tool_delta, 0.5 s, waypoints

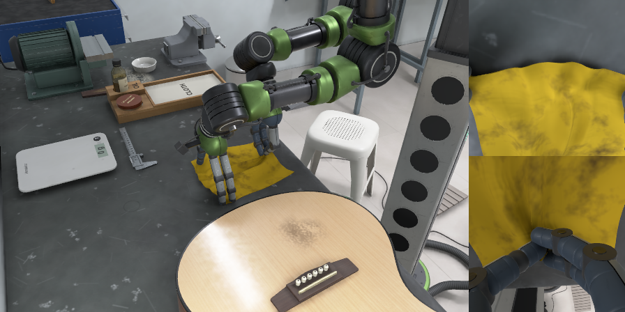R 74 615 854, -1 100 1, -45 -2 89, 0, tips 0 -9 142, 12 -5 144, -12 3 143. L -49 636 765, 0 100 -1, -45 1 89, 126, tips 0 79 144, 12 -74 147, -12 -76 146. Base. Camera 650, 0 60 80, 100 0 0

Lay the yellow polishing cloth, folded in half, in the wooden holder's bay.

R500500500t500512495i500490494m500493497 L500498493501499500494t500496502i500513500m500514501 B500500500
